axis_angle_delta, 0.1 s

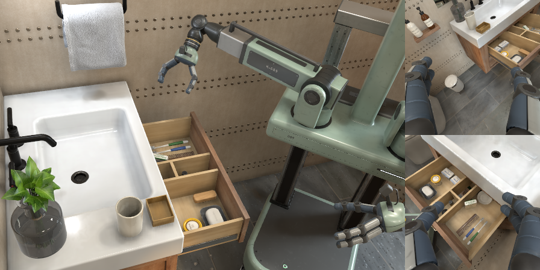R 149 -675 978, 72 -3 -69, 2 -100 6, 97, tips 0 -58 146, 12 57 147, -12 57 147. L 568 0 1083, 26 -84 -48, -94 -11 -31, 126, tips 0 75 145, 12 -74 147, -12 -74 147. Camera 1280 -129 1879, -69 -25 -67, -42 90 10

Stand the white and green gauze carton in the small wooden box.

right position: 1.9 -0.2 -6.0; rotation: 0.20 0.46 0.86 4.1; gripper: 9.5; thumb: 0.0 -0.1 0.0; index: 0.0 -0.2 0.0; middle: 0.0 -0.2 0.0
left position: 0.0 0.0 0.0
